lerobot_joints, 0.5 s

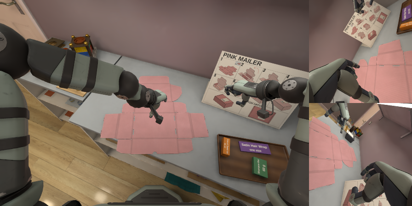R joints 136 3 -49 115 -69 1 -53, 474 -310 251, 14 2 -99, 80 59 12, 22, tips 13 15 93, 14 63 91, 5 37 61, -9 34 54. L joints 124 12 53 116 34 16 -30, 463 -17 205, 4 3 -100, -78 63 -1, 59, tips 13 9 103, 13 -88 104, 5 -36 62, -8 -34 55. Torso joints 768. Base. Head 0 54. Camera 127 -1 711, 58 0 -81, 0 -100 0
{"right_j1.pos": 136.4, "right_j2.pos": 2.8, "right_j3.pos": -49.0, "right_j4.pos": 115.2, "right_j5.pos": -69.1, "right_j6.pos": 1.4, "right_j7.pos": -53.5, "right_grip.pos": 28, "right_thumb_x.pos": 13.0, "right_thumb_y.pos": 14.9, "right_thumb_z.pos": 92.9, "right_index_x.pos": 13.8, "right_index_y.pos": 62.8, "right_index_z.pos": 91.4, "right_middle_x.pos": 5.2, "right_middle_y.pos": 36.5, "right_middle_z.pos": 61.0, "right_ring_x.pos": -8.6, "right_ring_y.pos": 33.7, "right_ring_z.pos": 54.5, "left_j1.pos": 124.4, "left_j2.pos": 12.1, "left_j3.pos": 52.9, "left_j4.pos": 116.0, "left_j5.pos": 34.2, "left_j6.pos": 15.8, "left_j7.pos": -30.1, "left_grip.pos": 74, "left_thumb_x.pos": 12.8, "left_thumb_y.pos": 9.5, "left_thumb_z.pos": 103.3, "left_index_x.pos": 12.8, "left_index_y.pos": -88.5, "left_index_z.pos": 104.0, "left_middle_x.pos": 5.3, "left_middle_y.pos": -36.3, "left_middle_z.pos": 62.4, "left_ring_x.pos": -8.2, "left_ring_y.pos": -33.6, "left_ring_z.pos": 55.5, "t1.pos": 768.4, "forward.pos": 0.0, "left.pos": 0.0, "turn_left.pos": 0.0, "pan.pos": 0.0, "tilt.pos": 54.4}

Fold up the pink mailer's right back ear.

{"right_j1.pos": 120.1, "right_j2.pos": 5.2, "right_j3.pos": -36.2, "right_j4.pos": 99.6, "right_j5.pos": -69.8, "right_j6.pos": 5.7, "right_j7.pos": -64.2, "right_grip.pos": 38, "right_thumb_x.pos": 12.9, "right_thumb_y.pos": 9.7, "right_thumb_z.pos": 90.9, "right_index_x.pos": 13.0, "right_index_y.pos": 68.8, "right_index_z.pos": 91.7, "right_middle_x.pos": 5.2, "right_middle_y.pos": 36.7, "right_middle_z.pos": 62.1, "right_ring_x.pos": -8.7, "right_ring_y.pos": 33.8, "right_ring_z.pos": 55.8, "left_j1.pos": 114.2, "left_j2.pos": 19.2, "left_j3.pos": 44.6, "left_j4.pos": 108.4, "left_j5.pos": 16.5, "left_j6.pos": 8.3, "left_j7.pos": -66.2, "left_grip.pos": 74, "left_thumb_x.pos": 12.6, "left_thumb_y.pos": 10.3, "left_thumb_z.pos": 103.3, "left_index_x.pos": 13.1, "left_index_y.pos": -89.0, "left_index_z.pos": 104.2, "left_middle_x.pos": 5.1, "left_middle_y.pos": -36.3, "left_middle_z.pos": 62.9, "left_ring_x.pos": -8.2, "left_ring_y.pos": -33.6, "left_ring_z.pos": 55.4, "t1.pos": 768.8, "forward.pos": 0.0, "left.pos": 0.2, "turn_left.pos": 0.0, "pan.pos": 0.0, "tilt.pos": 54.4}
